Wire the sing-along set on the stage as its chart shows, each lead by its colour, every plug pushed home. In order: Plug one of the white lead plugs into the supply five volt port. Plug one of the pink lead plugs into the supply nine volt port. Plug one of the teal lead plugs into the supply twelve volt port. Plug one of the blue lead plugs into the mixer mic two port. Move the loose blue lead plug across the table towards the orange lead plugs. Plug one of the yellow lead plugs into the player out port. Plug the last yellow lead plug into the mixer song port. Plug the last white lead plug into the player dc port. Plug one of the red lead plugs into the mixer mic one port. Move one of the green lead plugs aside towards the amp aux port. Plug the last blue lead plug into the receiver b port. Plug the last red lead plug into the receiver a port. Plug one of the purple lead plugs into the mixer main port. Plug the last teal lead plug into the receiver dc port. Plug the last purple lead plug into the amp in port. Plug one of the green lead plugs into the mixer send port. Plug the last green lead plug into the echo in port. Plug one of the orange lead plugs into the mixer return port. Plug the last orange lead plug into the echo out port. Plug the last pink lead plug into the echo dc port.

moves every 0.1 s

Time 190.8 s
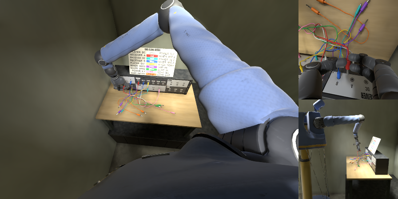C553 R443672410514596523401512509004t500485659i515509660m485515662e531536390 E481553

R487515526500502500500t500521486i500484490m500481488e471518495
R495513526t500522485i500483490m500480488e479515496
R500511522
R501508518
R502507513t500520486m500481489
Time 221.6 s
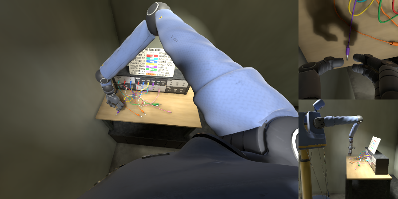C553 R429694369499600496593500464021t500477659i515521660m485521660e517537387 E481553

R501505495
hold
hold
hold
R502508502499501500500
R503518505498501500500
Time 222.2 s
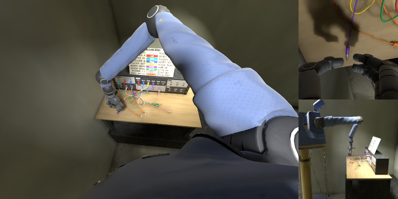C553 R429695369499600496594500465021t500477659i515521660m485521660e517540387 E481553

R504531509497502500500
R503538511497502500500
R502537507e490539498
R501529502499501500500e496539498
R502518500e497529498
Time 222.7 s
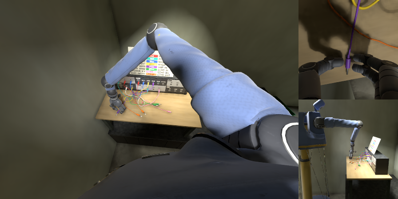C553 R430712372499600491593497463021t500477659i515521660m485521660e518556388 E481553

R502509500e493515497
Ri500500501e488504496
hold
Rt500501499i500499500m500498499
R501502499t500504498i500497499m500496498
